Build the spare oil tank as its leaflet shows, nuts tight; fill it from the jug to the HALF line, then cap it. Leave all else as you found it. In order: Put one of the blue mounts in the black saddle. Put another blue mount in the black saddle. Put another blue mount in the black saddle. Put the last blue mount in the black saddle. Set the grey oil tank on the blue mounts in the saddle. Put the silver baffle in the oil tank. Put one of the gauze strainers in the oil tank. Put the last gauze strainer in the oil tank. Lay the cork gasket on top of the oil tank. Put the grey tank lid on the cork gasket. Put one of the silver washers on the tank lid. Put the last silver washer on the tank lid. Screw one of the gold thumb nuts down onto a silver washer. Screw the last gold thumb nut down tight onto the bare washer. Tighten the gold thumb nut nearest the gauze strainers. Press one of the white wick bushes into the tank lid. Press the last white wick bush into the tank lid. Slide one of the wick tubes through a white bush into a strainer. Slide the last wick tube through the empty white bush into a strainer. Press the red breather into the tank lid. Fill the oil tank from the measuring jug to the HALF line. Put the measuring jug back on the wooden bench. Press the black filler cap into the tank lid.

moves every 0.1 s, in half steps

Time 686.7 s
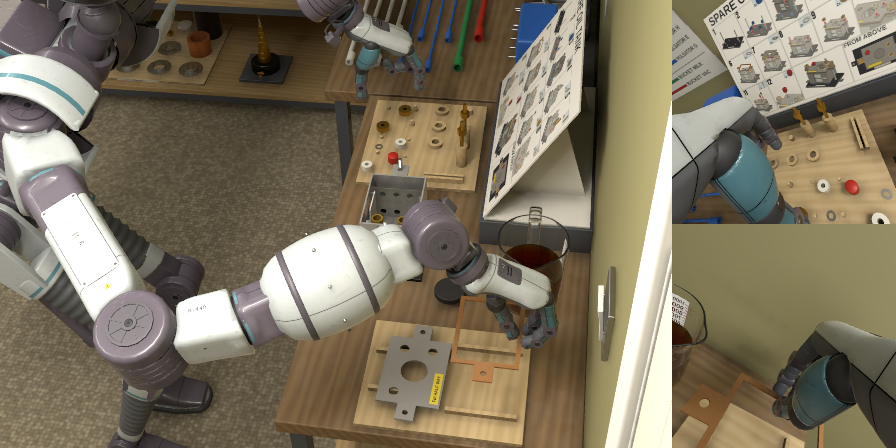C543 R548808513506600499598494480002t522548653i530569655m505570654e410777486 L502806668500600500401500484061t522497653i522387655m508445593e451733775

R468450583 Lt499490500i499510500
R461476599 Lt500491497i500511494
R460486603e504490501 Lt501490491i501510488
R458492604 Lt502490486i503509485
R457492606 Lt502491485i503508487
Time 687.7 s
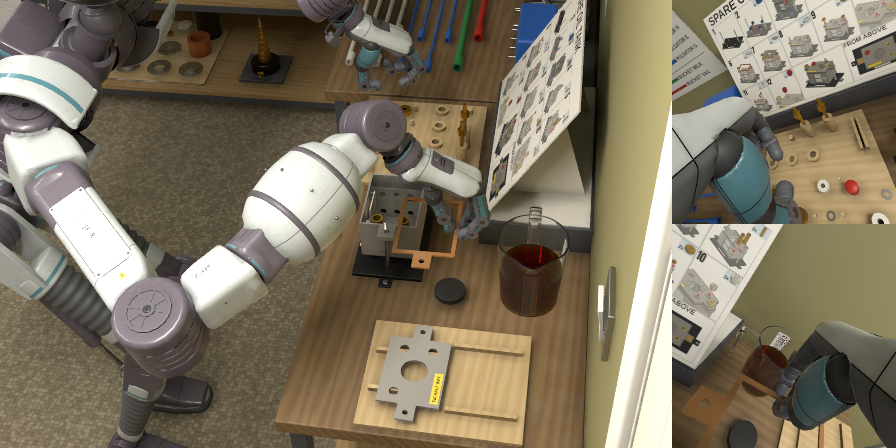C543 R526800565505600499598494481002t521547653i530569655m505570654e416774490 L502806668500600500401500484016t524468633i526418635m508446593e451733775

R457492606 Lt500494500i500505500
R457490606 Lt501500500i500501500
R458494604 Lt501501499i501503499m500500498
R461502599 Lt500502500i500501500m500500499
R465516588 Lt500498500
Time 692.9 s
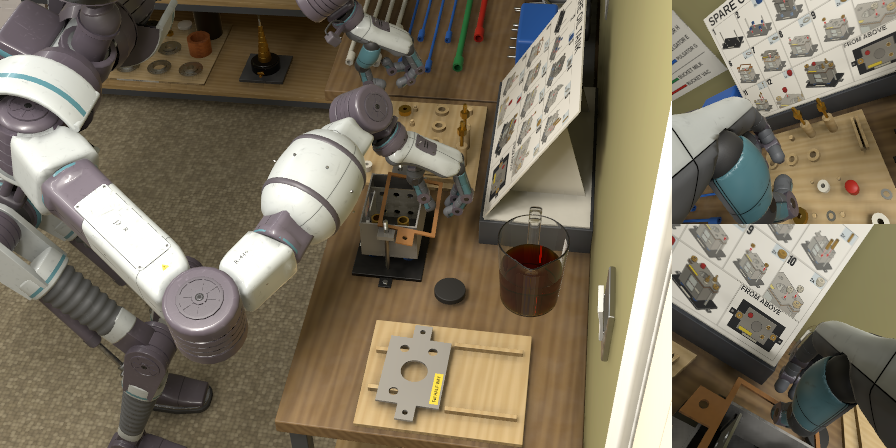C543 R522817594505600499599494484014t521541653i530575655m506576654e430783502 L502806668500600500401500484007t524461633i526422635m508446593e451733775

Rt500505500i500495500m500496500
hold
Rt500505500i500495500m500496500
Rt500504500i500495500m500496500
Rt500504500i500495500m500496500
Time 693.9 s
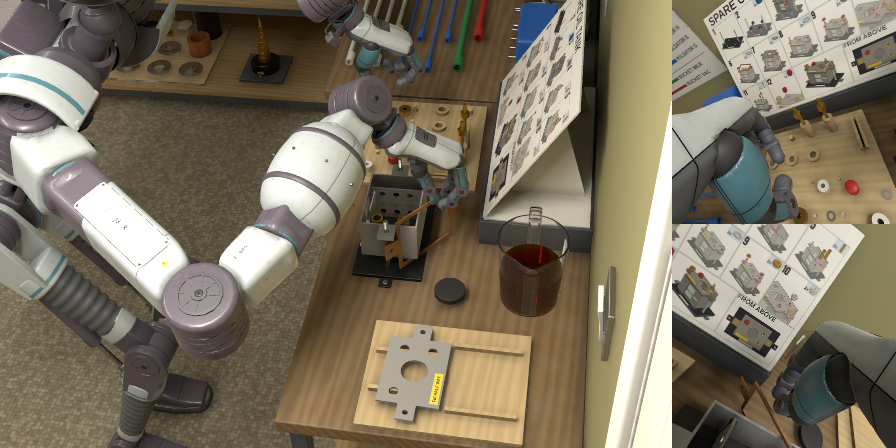C543 R522812594506600499599494484000t521551653i530565655m506566654e430781502 L502806668500600500401500484007t524461633i526422635m508446593e451733775

R500474500t500504499i500497499m500499500
R500482500i499497499
R500490500m500501500
R500494500
Rt501504499
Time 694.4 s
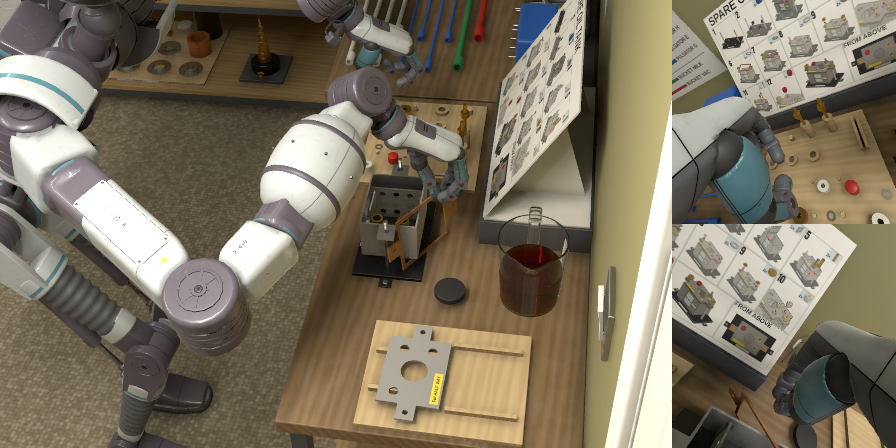C543 R522808593505600499599494484000t521551653i530565655m506565654e431779502 L502806668500600500401500484007t524461633i526422635m508446593e451733775

Rt501503499i500497499
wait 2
Lt500501501i500498502
Lt500508509i498488512m500501511
Lt501527519i499471519m499485539
Lt498542517i505461515m499449556
Lt498540508i508467506m501434546
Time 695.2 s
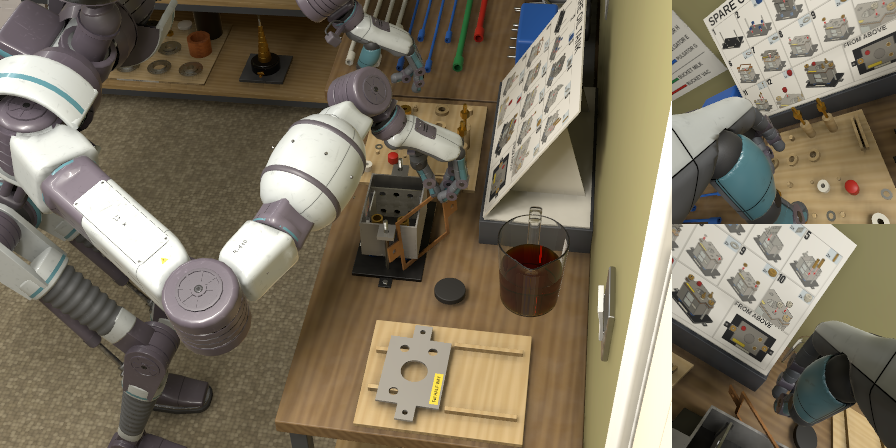C543 R522808594505600499599494484000t521551653i530565655m506566654e431779502 L502806668500600500401500484077t523496654i528385655m507415646e451733775

Lt499522500i505482500m502449519
Ri500498499 Lt499509498i504494499m501474501
Lt499505499i502496499m501485499
hold
hold
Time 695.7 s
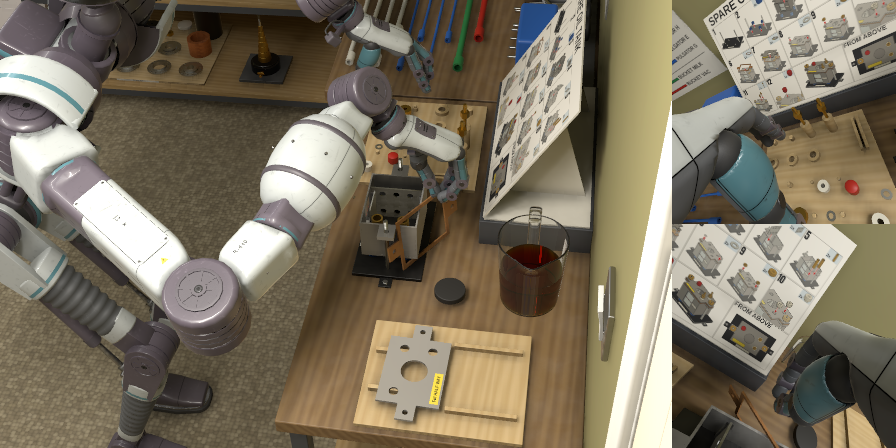C543 R522808594505600499599494484000t521551653i530566655m506566654e431779502 L502806668500600500401500484119t522514652i533372654m509370655e451733775

R481478471500494500500t500501499 L504488481500504500500t500493502i500501500m500503500
R462458443500488502500t500486503i501513504m499515504 L510478463498508500500t500489502i500505501m500507500
R446458414500484502500t500460504i501541504m499534505 L511478450498512498500t500487501i500508500m500510500
R435476404501482504500t501446501i500557499m500556500 L510490453499516496500t499488500i501506499m500510500e517488478
R432486401501482504500t500453496 L513496456497520495500t499490500i501504498m500511500e514494480
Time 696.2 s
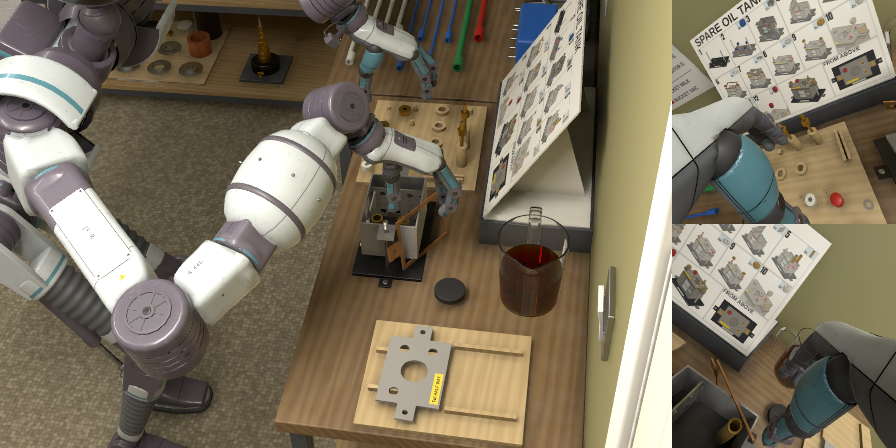C543 R510801576504600500600496495086t521506656i531613658m505612658e416775489 L505803659502600499400502494095t521498653i534383655m509382655e455730770

R434488400499482504500t500473495i499525495 L513498458497520495500t500491500i500505499m500511500e514498482
R434488400499482504500t500489498i499508498m500509498 L513498458497520495500t500490500i500507500m500511500e513498487
R434488400501480506500 L511498459497520495500t500490500i500510500m500511500
R434488400501480506500 L511498459495520497500t500490500i500510500m500510500
R437488406501482504500 L513496456495520497500t500491500i500511500m500510500
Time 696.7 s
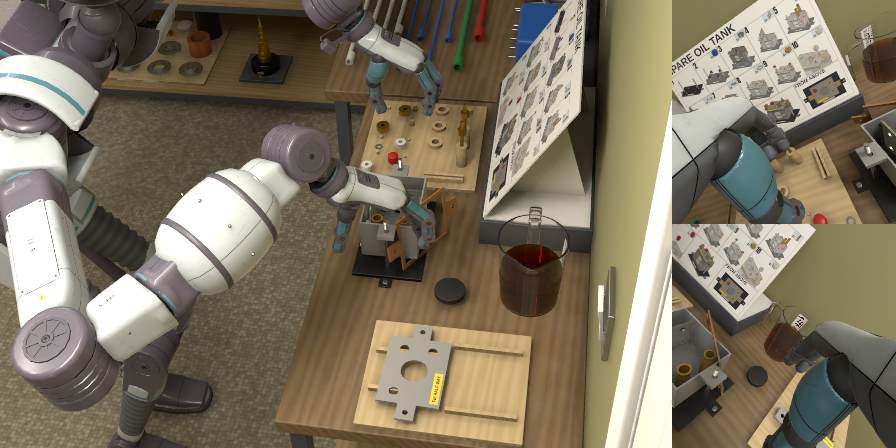C543 R493798551501600500599499512118t521488652i530627654m506627654e386771474 L508802648505600495401505512065t521483654i534396655m509399655e459730766

R459494438501488504500 L513496458497520495500t500492500i500511500m500511500
R481498471 L513498458497520495500t500492500i500511500m500511500
L515500460495520495500t500492500i500510500m500511500e511500485
L515500460495520495500t500491500i500510500m500511500
L513496458495520495500t500490500i500511500m500511500
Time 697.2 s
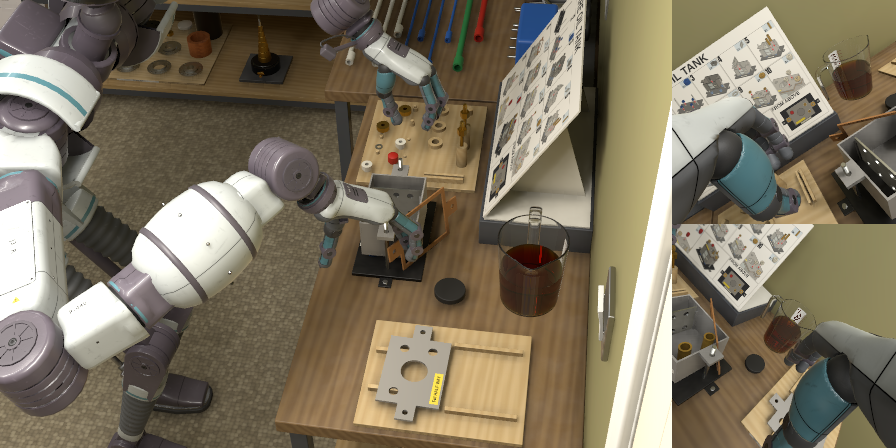C543 R490798546500600500599500516118t521488652i530627654m506627654e375770472 L512802637508599492405510529035t521470654i534413655m509417655e463730762

L511496459497520495500t500489500i500511500m500505500
L511496459497520495500t500490500i500506500m500505500
L513498458495520497500t500496500i500506500m500504500e512498481
L515498458495518497500t500499499i500503499m500502499e512498483
L513496458495520495500t500493498i499506499m500504499
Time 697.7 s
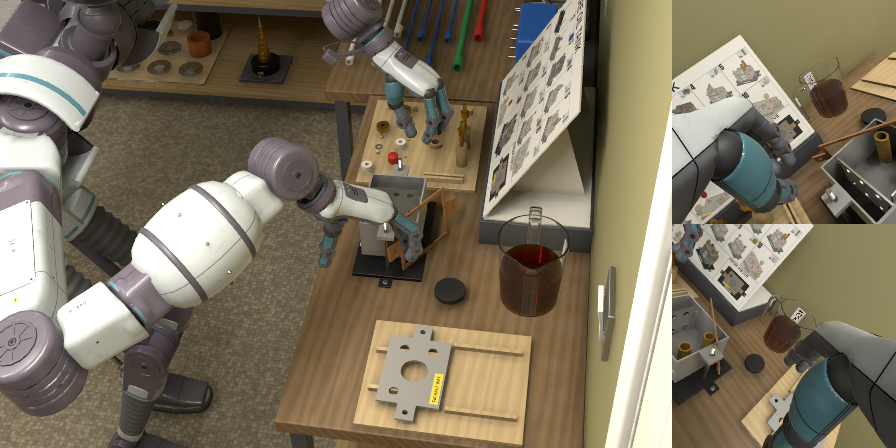C543 R490798546500600500599500516118t521488652i530627654m506627654e375770472 L515801625510599488412515545016t521460653i534424654m509424654e466731757

R500500500 L511498459497520495500t500499500i500502500m500501500
L513498458497520495500
L513498458495520495500
L513502458495520497500t500501500e514504478
L511506460497518497500e514500478
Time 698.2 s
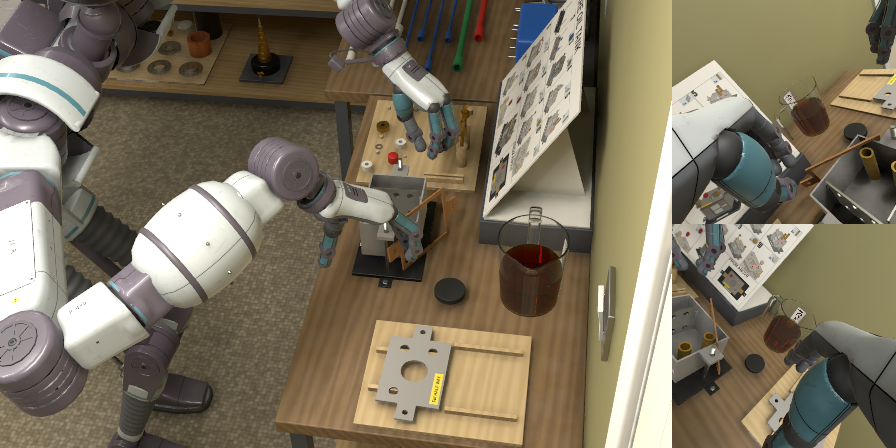C543 R490798546500600500599500516118t521488652i530627654m506627654e375770472 L519800614511598483422519560013t521459653i534426655m509425654e470732751

L512510462497516497500e515506476
L508518465e517512476
L508522472e517514476
L509524475e515512478
L507526478
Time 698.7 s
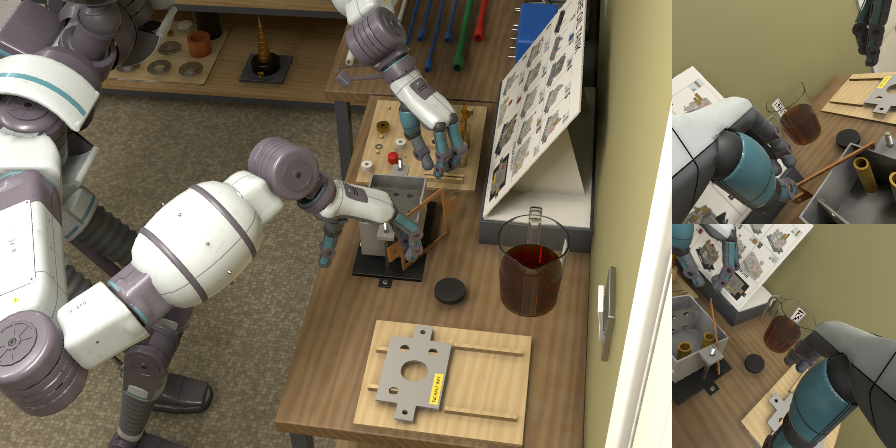C543 R490797545500600500599500516118t521488652i530627654m506627654e375769472 L521805607511598482426520564013t521459653i534426655m509425654e474734745

L504522483
L502514489
L501508496
L500504498
hold
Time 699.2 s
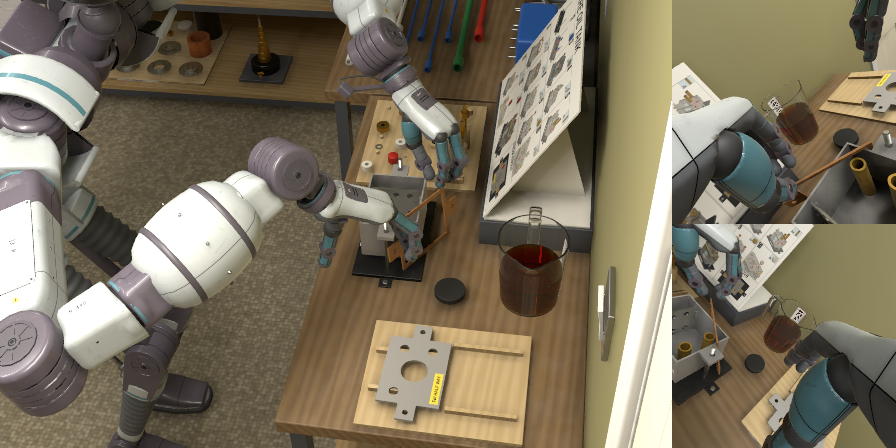C543 R490797546500600500599500516118t521488652i530627654m506627654e375770472 L521808604511598482426521564013t521459653i534426655m509425654e476736742

hold
hold
L503510497
L505520497
L505526495
L503524495
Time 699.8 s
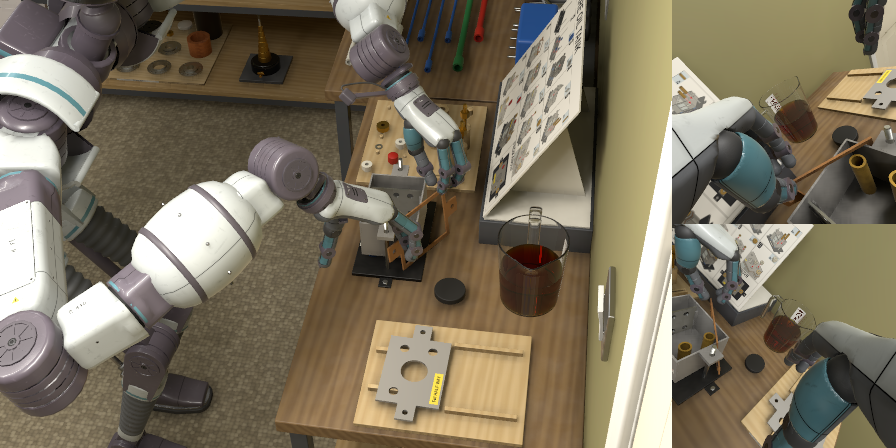C543 R490798545500600500599500516118t521488652i530627654m506627654e375770472 L522812604511598482426520564013t521459653i534426655m509425654e477739741

L501520496
L502516498
L502516498e503506495
L502514498e503504495
L502510498e502500498
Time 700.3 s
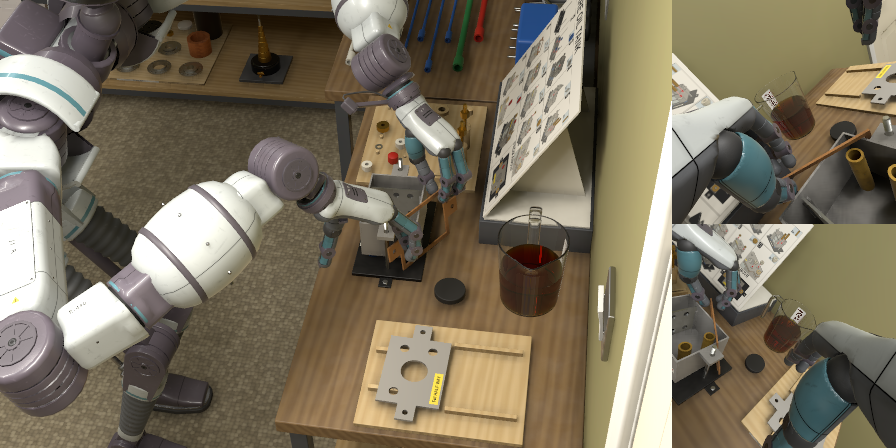C543 R490797546500600500599500516118t521488652i530627654m506627654e375770472 L523816603511598482426521564013t521459653i534426655m509425654e478741740

Le500502502
hold
L500498500
hold
L498498498
Lt500499500i500502500m500502500
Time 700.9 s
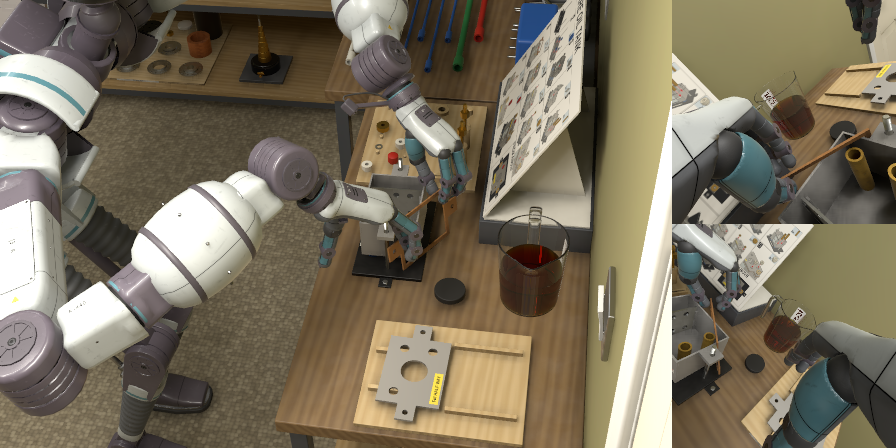C543 R490798546500600500599500516118t521488652i530627654m506627654e375769472 L523816603511598482426521564013t521459653i534426655m509425654e478741740

L500498498t500495500i500506500m500505500
Lm500505500
Lt500495500i500506500m500505500
Lt500496500i500505500m500505500
Lt500496500m500505500
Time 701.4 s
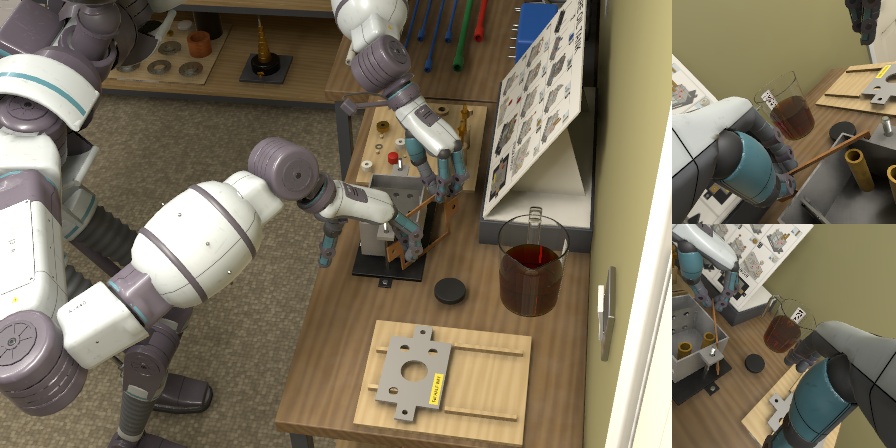C543 R490797546500600500599500516118t521488652i530627654m506627654e375769472 L523816603511598482426521564001t521454653i534433655m509432655e478741739

Lt500497499i499503499m500501499
Lt501489496i498505497m499503497
Lt502482493i498508496m499506496
Lt502482493i498509496m499508496
hold
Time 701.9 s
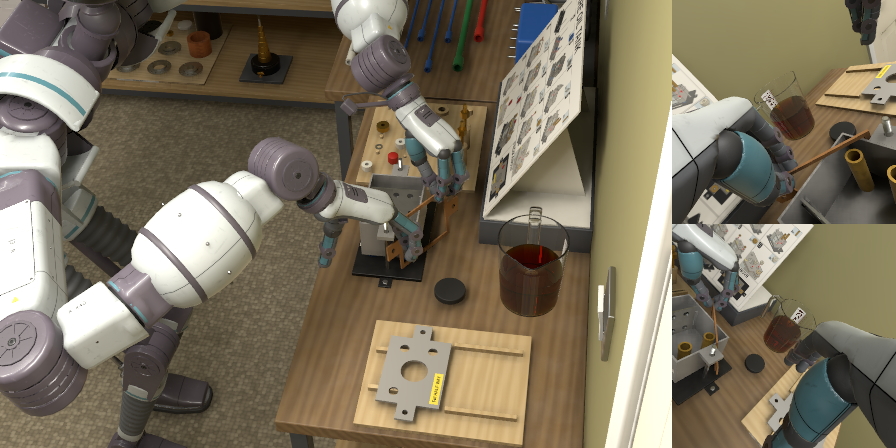C543 R490797545500600500599500516118t521488652i530627654m506627654e375769472 L523816603511598482426521564000t521451653i534434654m509433654e478741739

hold
hold
hold
L503494495
L510490490
L517490484
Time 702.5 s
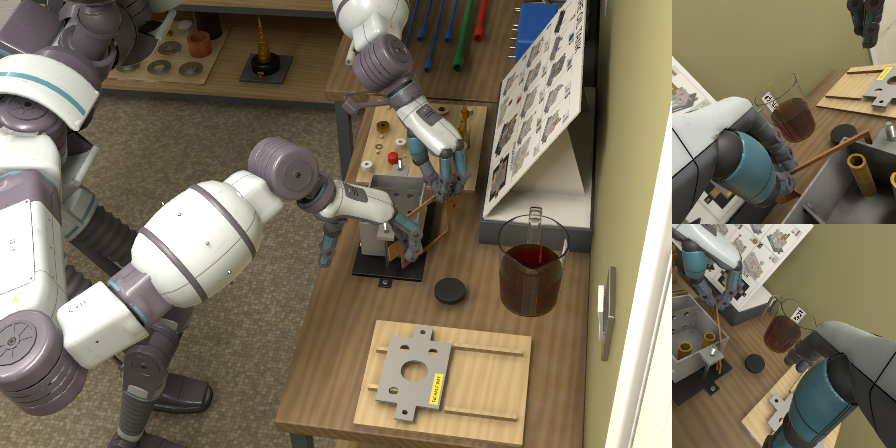C543 R489797546500600500599500516118t521488652i530627654m506627654e375769472 L524815601511598482426521564000t521451652i533434654m509433654e479741739

L522492481
L524492478
L524490478e507492478
L520482479e505486478
L517472484500500498500e502482483
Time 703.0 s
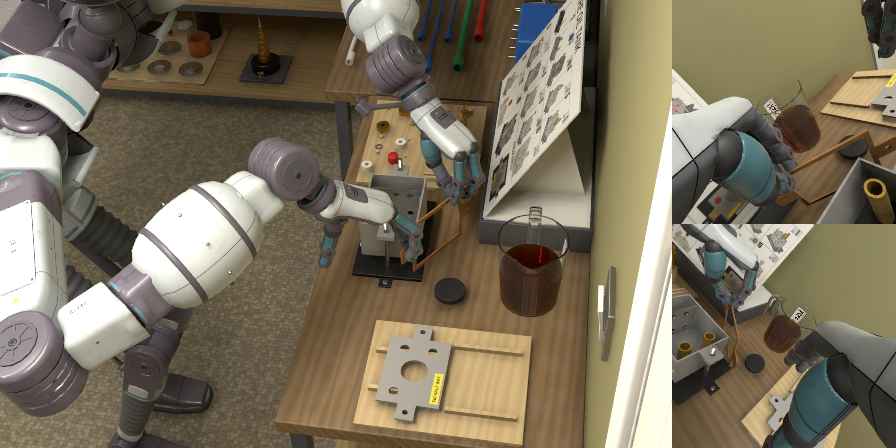C543 R490798545500600500599500516118t521488652i530627654m506627654e375770472 L529812596511598482426520564000t521451652i533434654m509433654e480739733

L510460490e498474490
L505456495e495474497
L503464497e494476501
L502478500
L502488500
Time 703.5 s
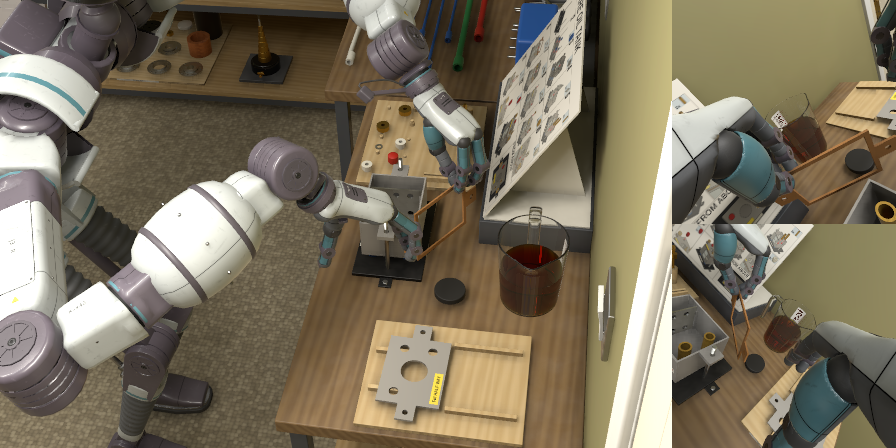C543 R489797546500600500599500516118t521488652i530627654m506627654e375770472 L531803595512598482426521564000t521451652i533434654m509433654e480733731

hold
hold
L486476511493494489500
L472450521486488476500
L463434527483484471500
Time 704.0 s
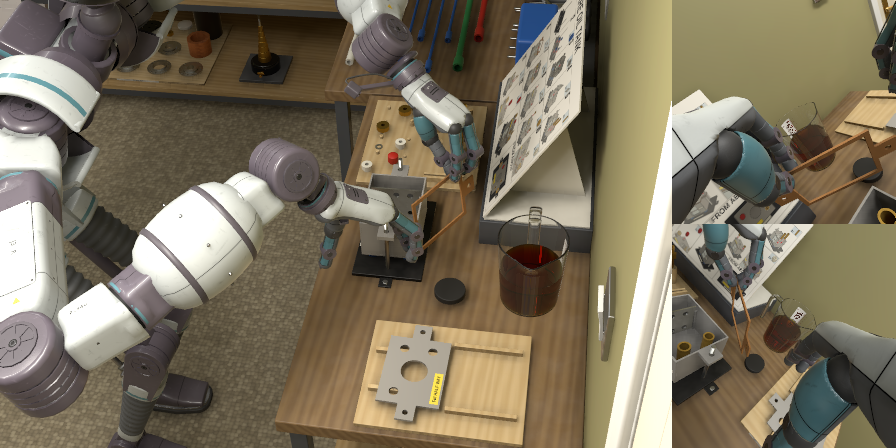C543 R490798545500600500599500516118t521488652i530627654m506627654e375770472 L528797597523595477425532558000t521451652i533434654m509433654e478734736

L463440525483484469500e486516544
L464454523483484469500
L461470519483484471500
L462488521485484471500
L461498519485486471500
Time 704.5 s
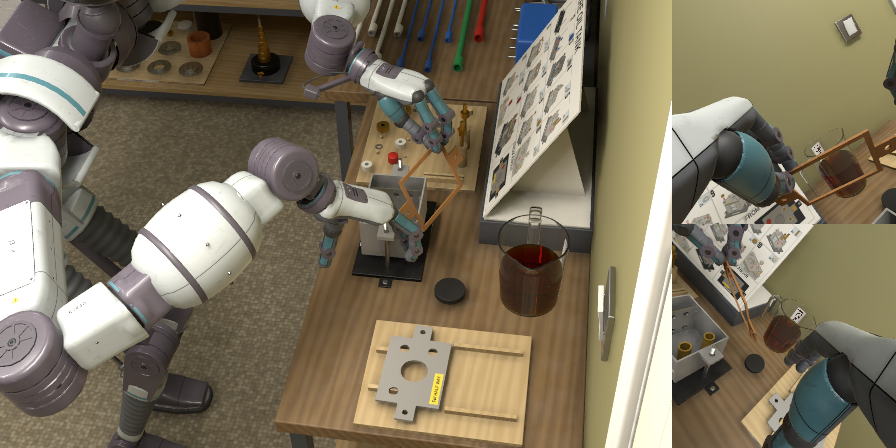C543 R490798545500600500599500516118t521488652i530627654m506627654e375770472 L519787603550581469430559541000t521451652i533434654m509433654e476742745

Re500498500 L459512520485486471500e507550503
L457518520485486471500
L455522518487486470500
L457524518487486470500e514562480
L456522516485486471500e516556470
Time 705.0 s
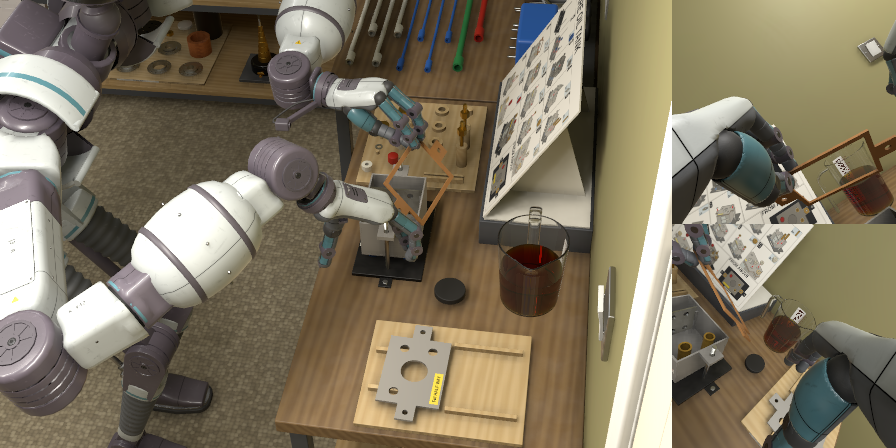C543 R490797546500600500599500516118t521488652i530627654m506627654e375769472 L510789607570563467443577527000t521451652i533434654m509433654e478756744

L457524518485484471500
L457522518485484471500
L459524518487486472500
L472518511491490479500e511538469
L485510506495494489500
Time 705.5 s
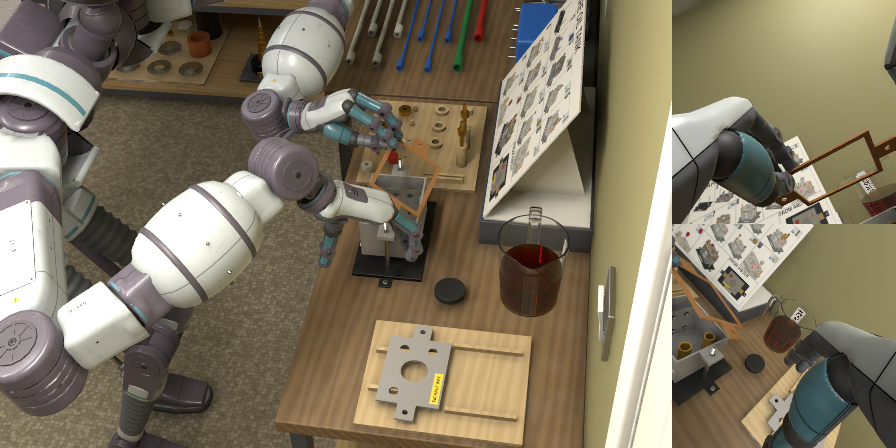C543 R490797546500600500599500516118t521488652i530627654m506627654e375770472 L500793612586540469461591510000t521451652i533434654m509433654e481770737

L496504501499496494500
L498504500
hold
hold
hold
L488512501498496490500e500540490
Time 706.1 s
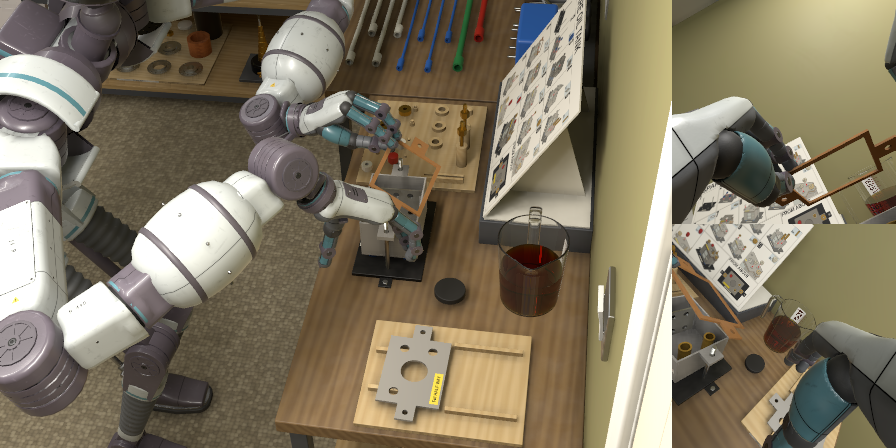C543 R490797546500600500599500516118t521488652i530627654m506627654e375770472 L500794612587539470462592509000t521451652i533434654m509433654e482771735

L479524505494492481500e496578482
L473536506493488477500e493600479
L475534506492488475500e489596480
L475534506492488475500e483596481
L475534506492490475500e478592486
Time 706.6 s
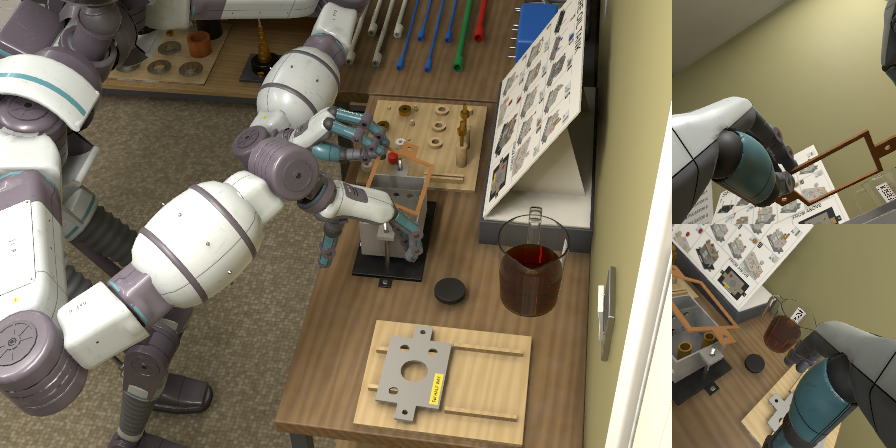C543 R490798545500600500599500516118t521488652i530627654m506627654e375769472 L494800614595521476479598502000t521451652i533434654m509433654e479792731

L477534505493490477500e475588489
L479532505495490479500e473580492
L486528503497494486500e475562499
L494522501e479542507
hold
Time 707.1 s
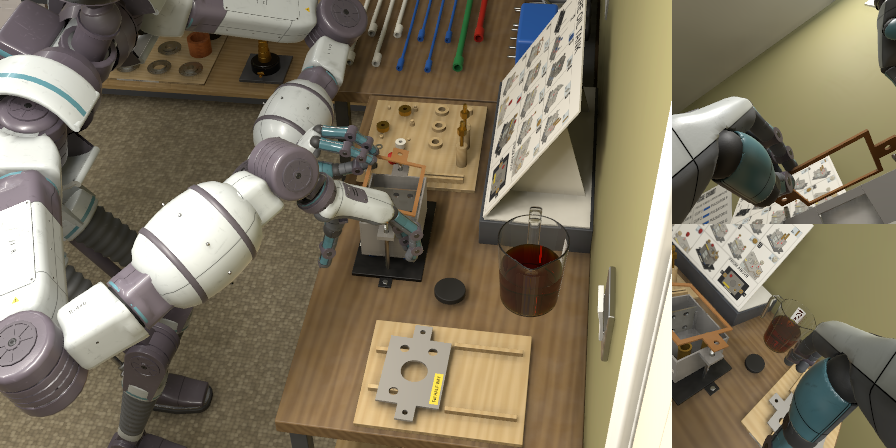C543 R490798545500600500599500516118t521488652i530627654m506627654e375770472 L490807615598507482493600497000t521451652i533434654m509433654e473810730

L500504500
hold
hold
hold
L500502502e493510506
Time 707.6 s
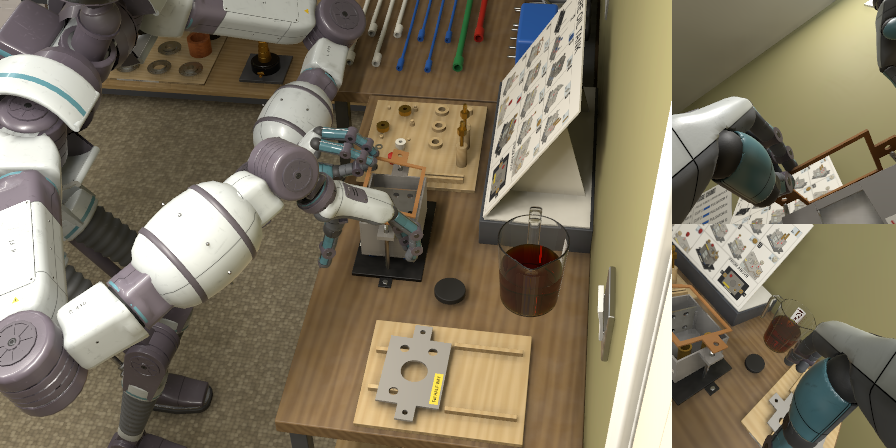C543 R490798545500600500599500516118t521488652i530627654m506627654e375769472 L490807615598506482493600497000t521451652i533434654m509433654e473810730

L498506502e486520509
L498508502e484524512
L500506502e484522510
Le490514509
hold
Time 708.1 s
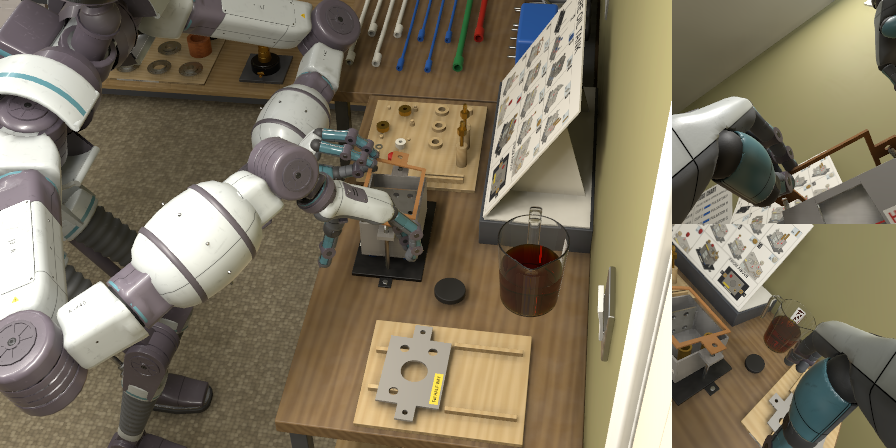C543 R490797546500600500599500516118t521488652i530627654m506627654e375769472 L490808615598506482493600497000t521451652i533434654m509433654e469815732

hold
L500502500e495508505
L502504500e488518509
L502506502498502500500e484522510
L502506502t501484494e484520512
L500506502e482522510
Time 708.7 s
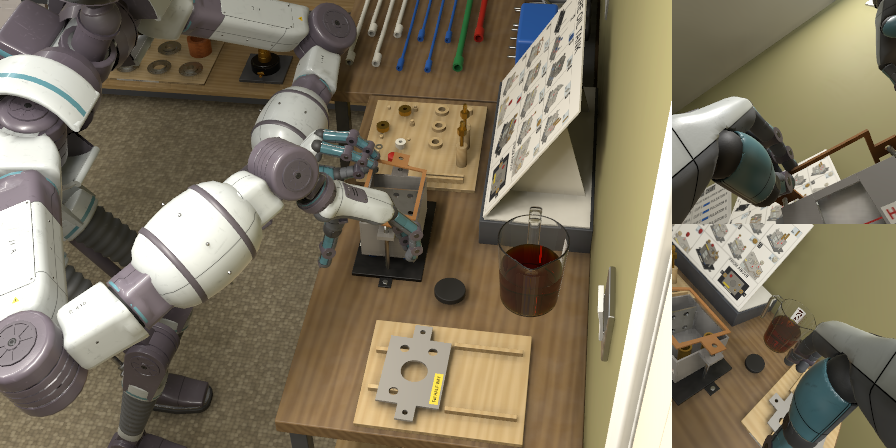C543 R490798546500600500599500516118t521488652i530627654m506627654e375770472 L491809615598507481493600496000t521451652i533434654m509433654e467819734

L500506500e481522508
L502508500e481522508
L502508500e483522508
L502506502501500504500e483522508
L502504502501500506500e483518508
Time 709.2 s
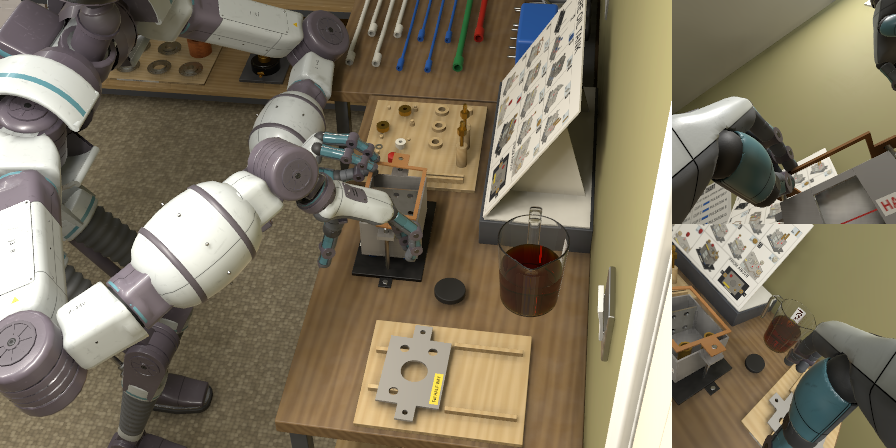C543 R489798545500600500599500516118t521488652i530627654m506627654e375770472 L490811615598507481492600497000t521451652i533434654m509433654e462825736

Le489510505
hold
hold
hold
L500502500
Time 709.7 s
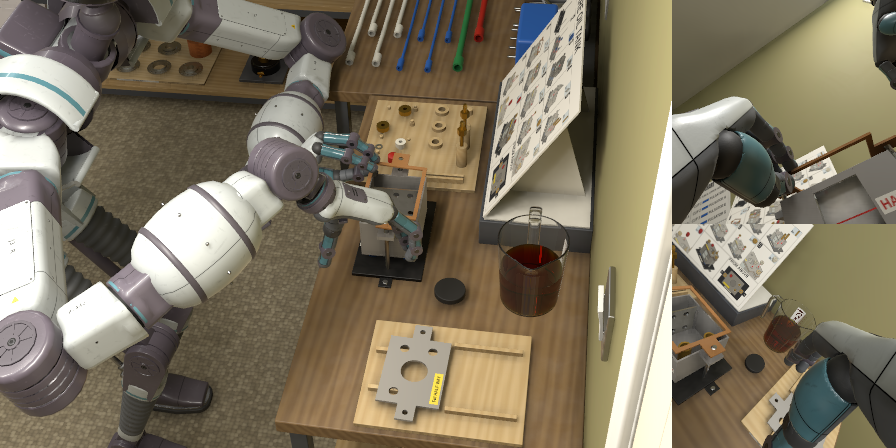C543 R489797545500600500599500516118t521488652i530627654m506627654e375769472 L490811615598509481491600497000t521452652i533434654m509433654e461826737

hold
L498502500
hold
hold
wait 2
L500496500t501492497i499505498m500504498
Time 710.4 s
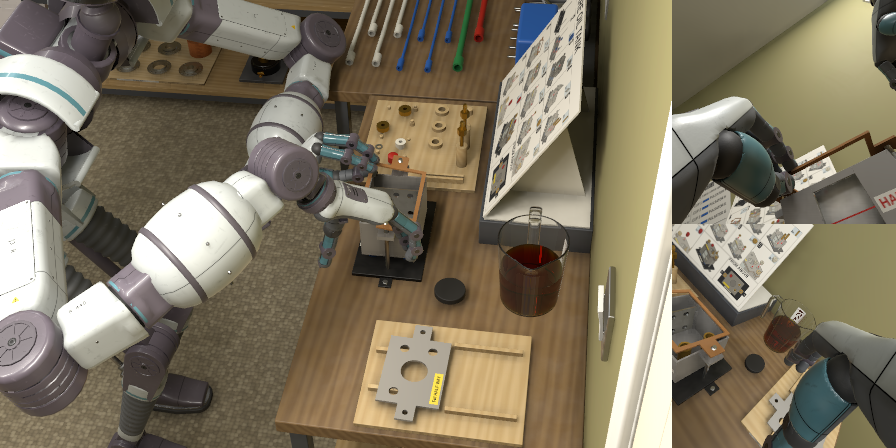C543 R490797545500600500599500516118t521488652i530627654m506627654e375769472 L490811615598509481490599497000t521452652i533434654m509433654e461827737

L500492502t499500500i500501500m500501500
L500490502t500501500i500499500m500499500
L500490502i500499500
Li500499500m500499500
Lt500500499i500499500m500499500
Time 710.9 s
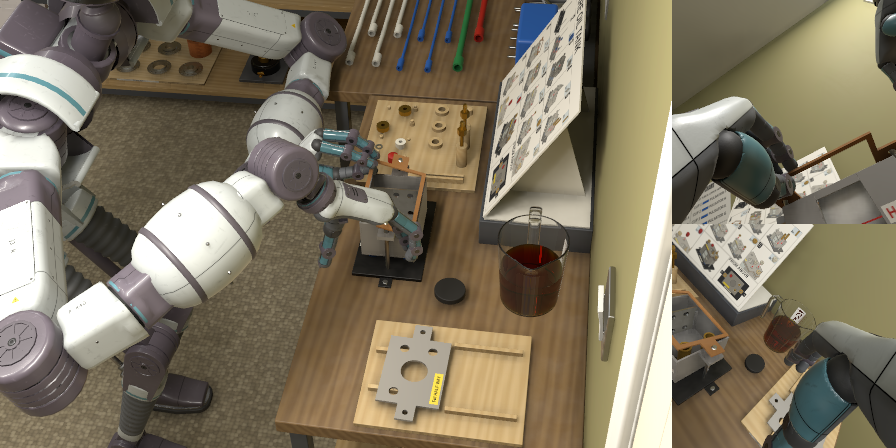C543 R490797545500600500599500516118t521488652i530627654m506627654e375769472 L490809616598509481490599497002t521454653i534433655m509431654e461826737

L496504501t500504500i500494500m500494500
L492508502t500507500i500493500m500494500
L492510502t500505501
L492510502i500497500
L492508502t501500500
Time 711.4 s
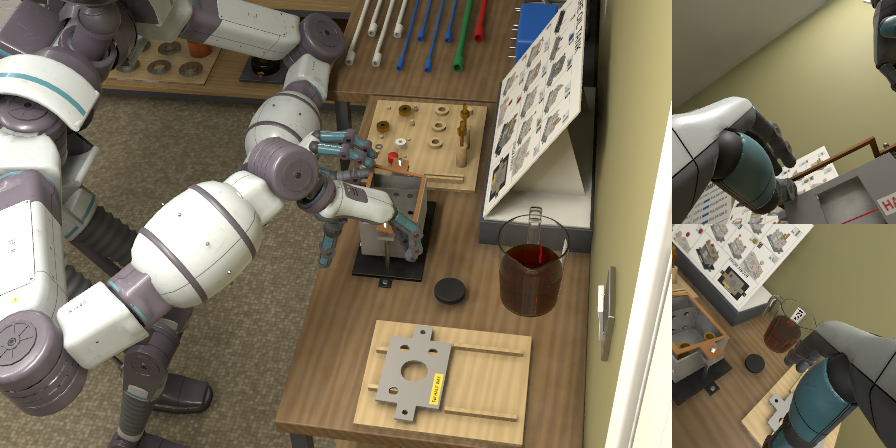C543 R490797546500600500599500516118t521488652i530627654m506627654e375769472 L489811616598509481490599497014t521459653i534425655m509425654e460827737

L490508500
L492510500
L494512501
L494514501t500501501
L492512502500500502500e486518503
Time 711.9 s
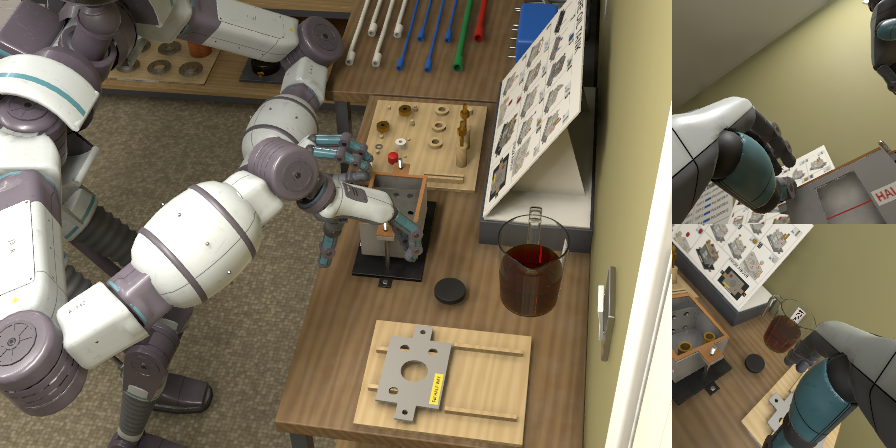C543 R489797545500600500599500516118t521488652i530627654m506627654e375769472 L487814616598509481490599497013t522458653i534425655m509425654e458829737

L482506504e475528508
L475496506e475526508
L475494506e484514504
L482496504
L490498502
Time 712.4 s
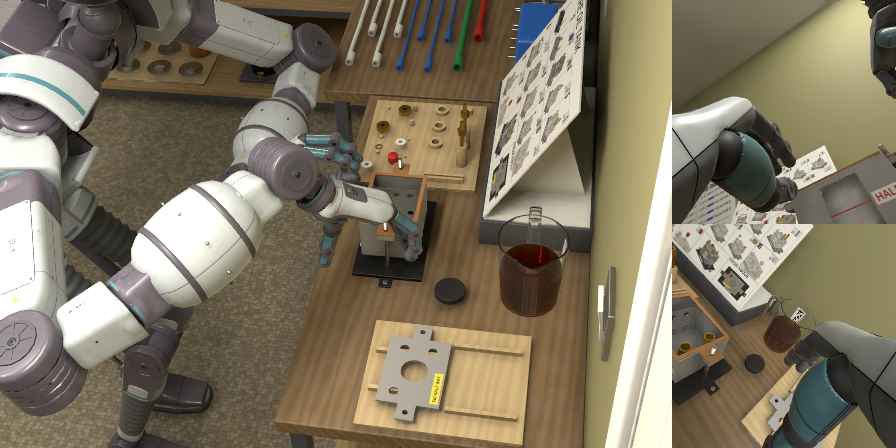C543 R489797546500600500599500516118t521488652i530627654m506627654e375769472 L482814617598510481489599497014t521460654i534425655m509425654e454834738

hold
hold
hold
L501480512
L501458524e505476523
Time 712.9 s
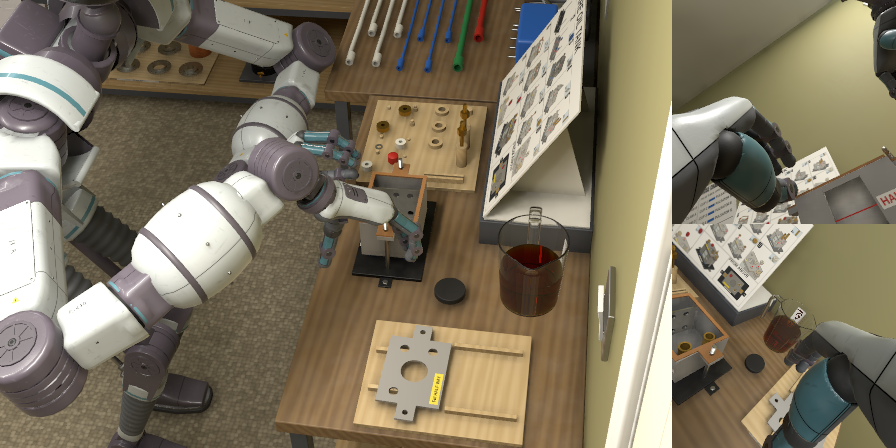C543 R490798545500600500599500516118t521488652i530627654m506627654e375770472 L481811619598510481490599497014t521460654i534425655m509425654e454834739

L503446532e509468531
L505446532e509468531
L514444527e511466528
L521440522e512462524
L531438518e515460519
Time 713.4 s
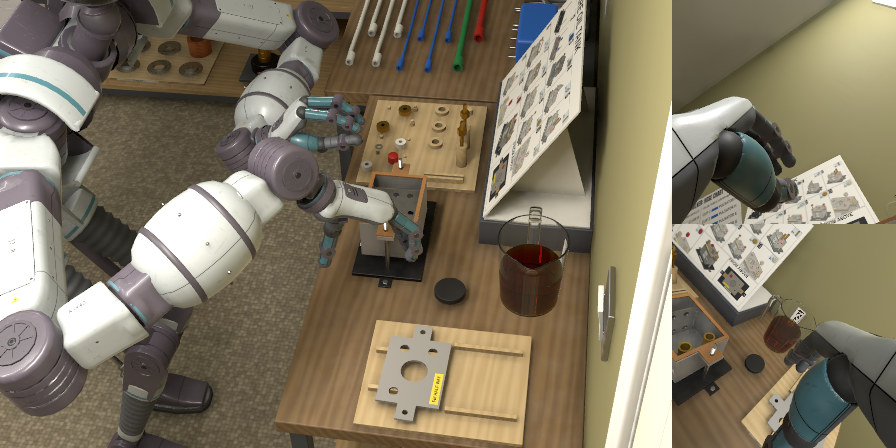C543 R490797546500600500599500516118t521488652i530627654m506627654e375769472 L485796626598510481489599497014t521460654i534425655m509425654e456825747

L538438512e518460516
L541438511e520458514
L537442510e517460512
L524460507
L511480504
